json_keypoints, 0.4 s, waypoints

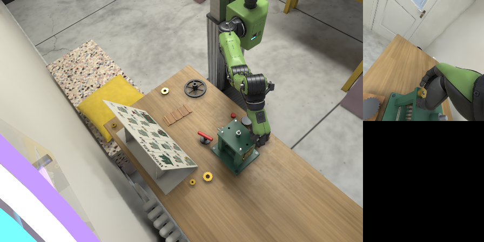R 629 -500 190, -5 -17 -99, 96 -27 0, 31, tips 15 24 124, 24 70 125, 7 70 125, -10 40 66. Base. Camera 865 -895 1071, -46 20 -86, 57 82 -11
{"arm": {"points": [634.7, -480.1, 308.5, 604.6, -493.0, 190.3, 653.6, -506.8, 190.3], "thumb": [15.2, 23.9, 124.0], "index": [23.5, 69.9, 125.3], "middle": [6.6, 69.9, 125.0], "ring": [-9.8, 39.9, 66.2]}, "base": [0.0, 0.0, 0.000]}

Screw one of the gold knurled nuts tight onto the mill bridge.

{"arm": {"points": [634.8, -480.0, 308.6, 611.1, -494.8, 190.4, 647.1, -505.0, 190.4], "thumb": [15.3, 30.0, 124.0], "index": [23.6, 60.8, 125.3], "middle": [6.6, 62.7, 125.1], "ring": [-9.8, 39.9, 65.9]}}
